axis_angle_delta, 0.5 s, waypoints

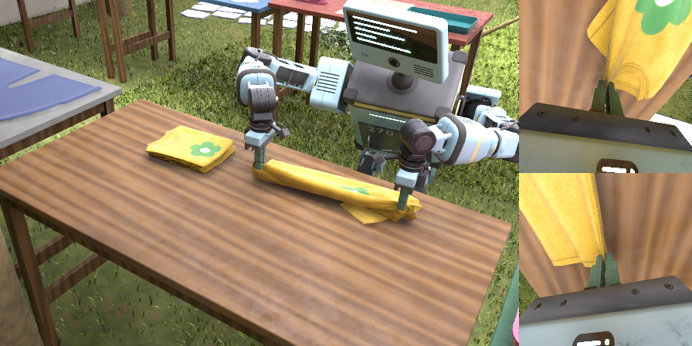R 611 -301 65, 0 0 -100, 100 0 0, 4. L 616 125 64, 0 -1 -100, -100 0 0, 4. Base. Camera 1807 247 881, -76 -35 -54, -43 90 3

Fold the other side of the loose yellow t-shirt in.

right position: 2.4 0.1 -2.1; rotation: -0.17 -0.93 -0.33 0.1; gripper: 0.6
left position: 2.3 0.1 -2.1; rotation: 0.65 -0.49 -0.59 0.1; gripper: 0.0
